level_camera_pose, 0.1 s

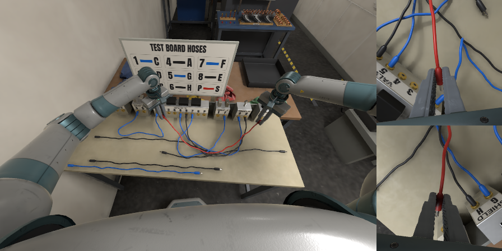R 391 623 443, -1 100 0, -59 0 80, 12. L -144 623 480, 6 100 2, -69 6 -72, 12. Base. Head -5 56. Camera 763, 0 83 55, 100 0 0
R598656361499600500441500580012 L464656370506600502431506428012 B500500500 E500500

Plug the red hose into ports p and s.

R603656360500600501421500561000 L484655369509600502414509450000
